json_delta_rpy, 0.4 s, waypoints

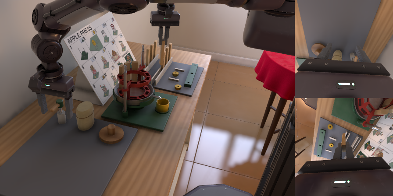R 459 -217 229, 0 0 -100, 85 53 0, 11. L 602 300 154, 0 0 -100, 99 17 0, 74. Base. Camera 99 827 663, 31 -78 -55, -92 -40 5

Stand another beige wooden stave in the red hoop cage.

{"right": {"position": {"x": 4.4, "y": 70.6, "z": 44.9}, "rotation": {"roll": -0.2, "pitch": 0.0, "yaw": 24.7}, "grip": 0.08}, "left": {"position": {"x": -0.2, "y": 0.2, "z": -0.1}}}
